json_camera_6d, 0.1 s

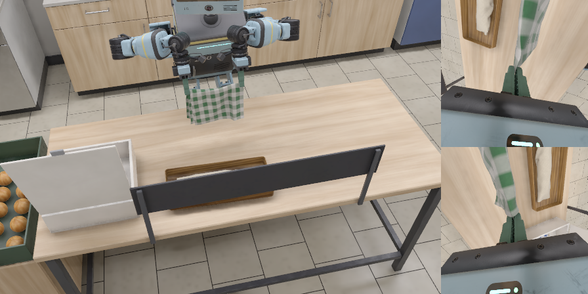R -141 -233 1749, 11 88 47, 16 45 -88, 3. L 90 -271 1775, 9 88 47, -17 -45 88, 3. Base. Camera 1386, -3 -70 -71
{"right": {"position": [-0.141, -0.233, 1.749], "rotation": [0.981, -0.169, 0.095, 0.162, 0.447, -0.880], "gripper": 0.003}, "left": {"position": [0.090, -0.271, 1.775], "rotation": [-0.982, 0.157, -0.108, -0.168, -0.449, 0.878], "gripper": 0.003}, "base": [0.000, 0.000, 0.000]}

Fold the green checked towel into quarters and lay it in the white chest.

{"right": {"position": [-0.142, -0.233, 1.749], "rotation": [0.981, -0.170, 0.097, 0.164, 0.448, -0.879], "gripper": 0.005}, "left": {"position": [0.090, -0.271, 1.776], "rotation": [-0.981, 0.160, -0.107, -0.169, -0.449, 0.878], "gripper": 0.000}, "base": [0.000, 0.000, 0.000]}
